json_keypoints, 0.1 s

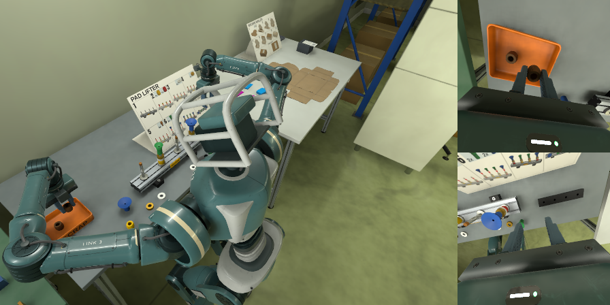R 407 -369 1042, 0 0 -100, 0 -100 0, 46. L 508 310 900, 1 -1 -100, -1 -100 1, 26. Base. Camera -217 431 1734, 37 -60 -71, -81 -58 7
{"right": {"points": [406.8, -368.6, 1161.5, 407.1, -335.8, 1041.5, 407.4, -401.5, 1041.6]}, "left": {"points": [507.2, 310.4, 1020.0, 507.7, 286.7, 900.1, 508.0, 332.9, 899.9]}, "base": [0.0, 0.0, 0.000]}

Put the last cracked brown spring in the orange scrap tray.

{"right": {"points": [406.9, -368.7, 1161.5, 407.2, -335.8, 1041.5, 407.5, -401.5, 1041.5]}, "left": {"points": [506.3, 309.4, 1004.5, 506.7, 298.8, 884.5, 506.9, 318.8, 884.4]}, "base": [-0.1, 0.0, 0.000]}
